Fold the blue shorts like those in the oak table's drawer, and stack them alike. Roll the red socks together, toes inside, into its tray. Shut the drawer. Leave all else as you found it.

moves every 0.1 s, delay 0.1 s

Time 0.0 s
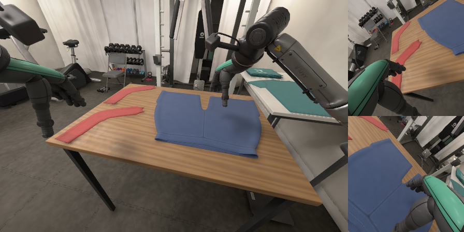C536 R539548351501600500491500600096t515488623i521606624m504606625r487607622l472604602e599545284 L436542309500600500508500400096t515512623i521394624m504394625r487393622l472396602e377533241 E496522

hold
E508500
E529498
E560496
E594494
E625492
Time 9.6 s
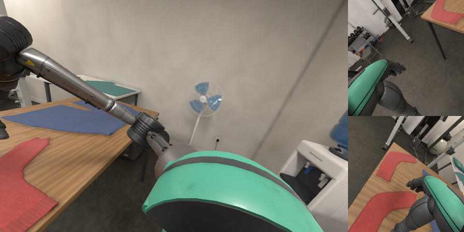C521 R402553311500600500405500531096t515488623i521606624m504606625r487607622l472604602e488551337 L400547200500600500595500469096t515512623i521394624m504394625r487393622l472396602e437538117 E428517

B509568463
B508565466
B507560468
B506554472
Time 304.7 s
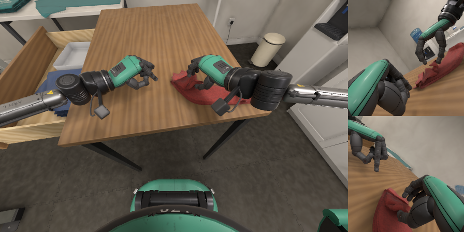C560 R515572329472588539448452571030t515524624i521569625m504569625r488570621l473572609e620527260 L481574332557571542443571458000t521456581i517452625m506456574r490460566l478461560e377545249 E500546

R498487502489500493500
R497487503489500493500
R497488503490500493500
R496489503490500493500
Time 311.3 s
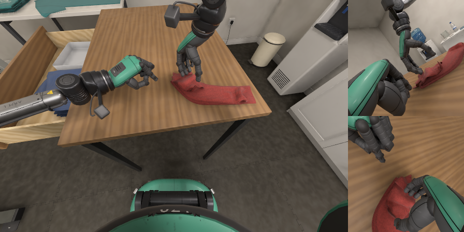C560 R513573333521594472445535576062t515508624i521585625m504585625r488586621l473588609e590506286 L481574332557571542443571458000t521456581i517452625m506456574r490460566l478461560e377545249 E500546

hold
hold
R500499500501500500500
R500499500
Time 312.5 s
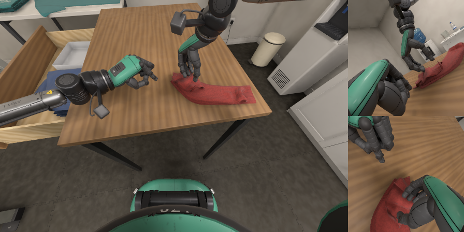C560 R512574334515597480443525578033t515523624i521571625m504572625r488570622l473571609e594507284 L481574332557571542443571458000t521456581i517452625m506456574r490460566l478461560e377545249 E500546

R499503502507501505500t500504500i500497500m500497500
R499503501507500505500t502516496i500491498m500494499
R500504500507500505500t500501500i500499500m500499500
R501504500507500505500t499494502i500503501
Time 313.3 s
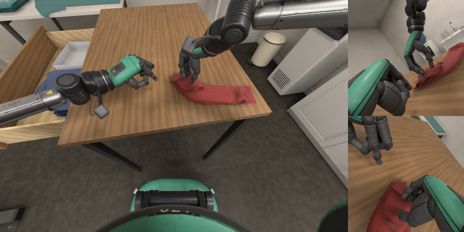C560 R511578336501600499441502581026t515526625i521567625m504567625r488568622l473571609e602511280 L481574332557571542443571458000t521456581i517452625m506456574r490460566l478461560e377545249 E500546

R500510499503500502500
R500508499e500500500
R500505499501500501500e499499500
Re499499500
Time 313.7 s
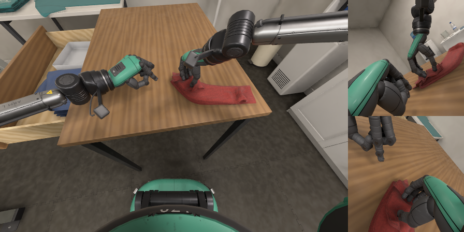C560 R511581336498600503441496581026t515526624i521568625m504567625r488568622l473571609e603512279 L481574332557571542443571458000t521456581i517452625m506456574r490460566l478461560e377545249 E500546

R500501500500500500500
R500500500
hold
Rm500501500
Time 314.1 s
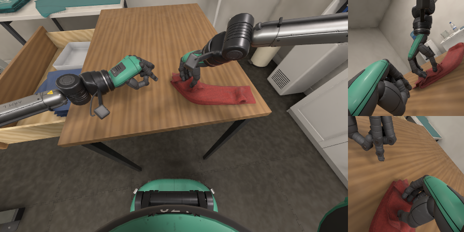C560 R511582336498600503441496581026t515526624i521568625m504567625r488568622l473571609e603512279 L481574332557571542443571458000t521456581i517452625m506456574r490460566l478461560e377545249 E500546

R500500500t500502500i500497500m500497500r500497500l500497500
R499500501t500505500i500495500m500495500r500495500l500495500
R499500502i500495500r500495500l500495500
R499500502t500505500i500494500m500495500r500495500l500495500
R499500502t500504500i500494500m500495500r500495500l500495500
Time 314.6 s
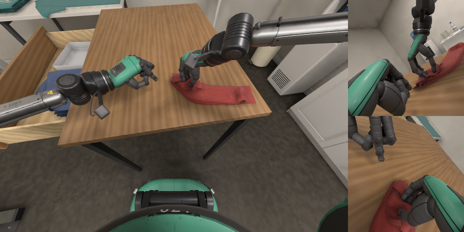C560 R511581336498600503441496581018t515530624i521563626m504563625r488563622l473566609e602512280 L481574332557571542443571458000t521456581i517452625m506456574r490460566l478461560e377545249 E500546

R498500502t500505500i500494500m500495500r500495500l500495500
R498500502t500505500i500494500m500495500r500495500l500495500
R498500503t500505500i500493500m500495500r500495500l500495500
Rt500506500i500493500m500495500r500495500l500495500
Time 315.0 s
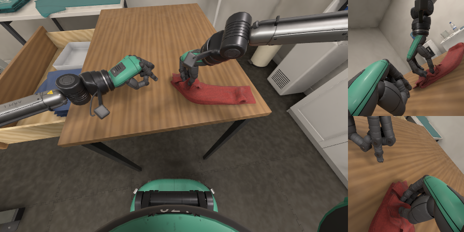C560 R510581337498600503441496581006t515535625i521555626m504556625r488556622l473559609e601512281 L481574332557571542443571458000t521456581i517452625m506456574r490460566l478461560e377545249 E500546

R499500502t500506500i500492499m500495500r500495500l500495500
R499500502t500507500i500493498m500495500r500495500l500495500
Rt500508499m500494499r500495500l500495500
Rt500507498i500496499m500499499r500495500l500495500
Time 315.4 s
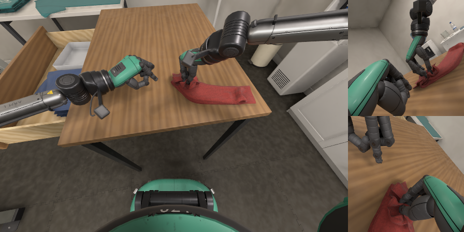C560 R510581338498600503441497581000t515536626i522552626m504551626r487550622l473553609e601512281 L481574332557571542443571458000t521456581i517452625m506456574r490460566l478461560e377545249 E500546

Rt502523491i498488495m501495497
Rt505538482i497480491m501490495
Rt507548473i497474487m501487493
hold
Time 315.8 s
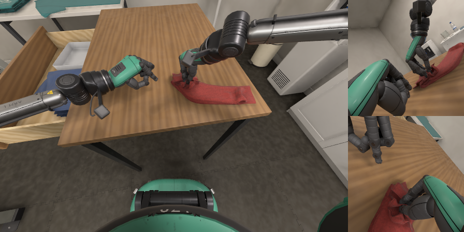C560 R510581338498600503441497581000t515538626i521551626m504550625r487547622l473549609e601512281 L481574332557571542443571458000t521456581i517452625m506456574r490460566l478461560e377545249 E500546

hold
hold
Rt507547472i497474486
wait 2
Rt506546473
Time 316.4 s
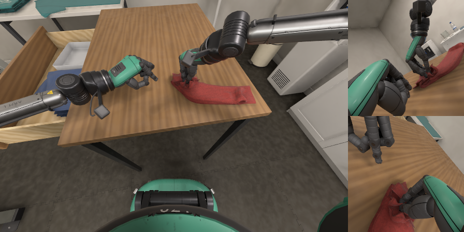C560 R510581338498600503441496581000t515539625i522552626m503550625r487547622l473549609e601512281 L481574332557571542443571458000t521456581i517452625m506456574r490460566l478461560e377545249 E500546

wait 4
R499498501
R498495501499500499500
R498491502498500499500
R497489503498500498500
R497489504498500498500
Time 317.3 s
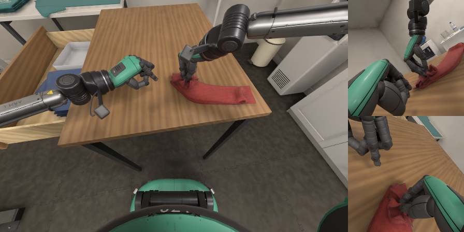C560 R509579339499600501441499581000t515539625i522552626m503550625r488547622l473549609e599510282 L481574332557571542443571458000t521456581i517452625m506456574r490460566l478461560e377545249 E500546

R496490505497500498500
R496491506497500498500
R495491506497500498500
R496492505497500498500
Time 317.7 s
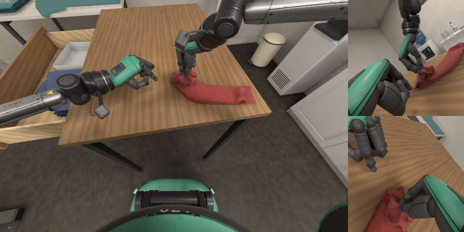C560 R508575341502600497441504581000t515539625i522552626m503550625r488547622l473549609e596509284 L481574332557571542443571458000t521456581i517452625m506456574r490460566l478461560e377545249 E500546

R497494504
R498496503499500499500
hold
hold
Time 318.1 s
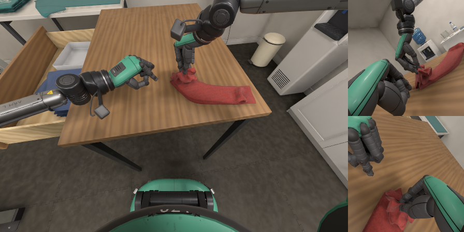C560 R507573342504600495441507581000t515539625i522552626m503550625r488547622l473549609e594508285 L481574332557571542443571458000t521456581i517452625m506456574r490460566l478461560e377545249 E500546

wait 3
R500500500501500501500
R500500500503500502500
R501499500505500503500
R501499500506500504500
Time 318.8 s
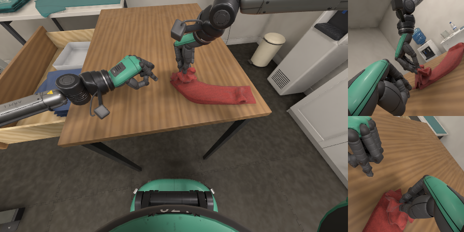C560 R507573342502600498441502581000t515539625i522552626m503550625r488547622l473549609e595508284 L481574332557571542443571458000t521456581i517452625m506456574r490460566l478461560e377545249 E500546

R500498500507500505500e509500493
R500499500508500506500
R500499500509501507500
R501500499510501507500
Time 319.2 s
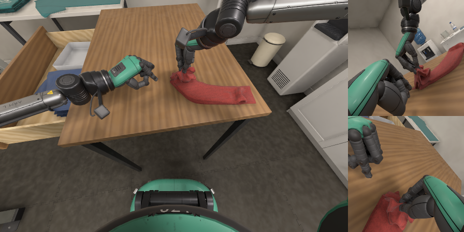C560 R507573343495600508441491580000t515539625i522552626m503550625r488547622l473549609e600510281 L481574332557571542443571458000t521456581i517452625m506456574r490460566l478461560e377545249 E500546

R501500499510500507500
R501500499510500507500
R501500499510500507500
R501500499510500507500
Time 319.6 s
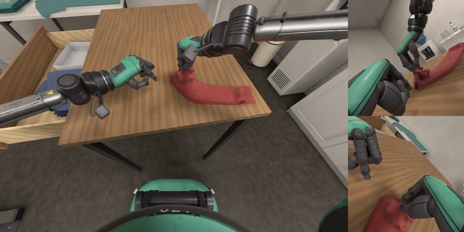C560 R506573343485597521443474578000t515539625i522553626m503550625r488547622l473549609e605515278 L481574332557571542443571458000t521456581i517452625m506456574r490460566l478461560e377545249 E500546

R501501499510500507500
R501501499510500507500
R501501499510500507500t506545473
R502501499510500507500
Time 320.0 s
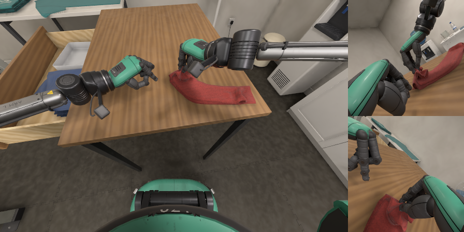C560 R506573343474590535447456573000t515540625i522553626m503550625r488547622l473549609e610523275 L481574332557571542443571458000t521456581i517452625m506456574r490460566l478461560e377545249 E500546

R502502498510500506500
R502502498510500506500
R501502498510500507500
R501503498510500507500
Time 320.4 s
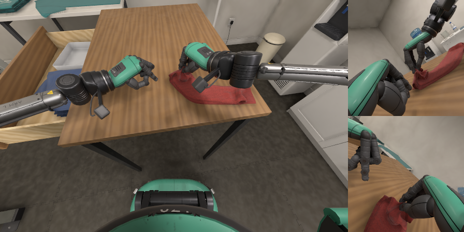C560 R506573343467583546451444567000t515541625i522553626m503550625r488547622l473549609e613532271 L481574332557571542443571458000t521456581i517452625m506456574r490460566l478461560e377545249 E500546

R501503498510500507500
R502503498511500507500
R502504498510500507500
R502506497509500506500
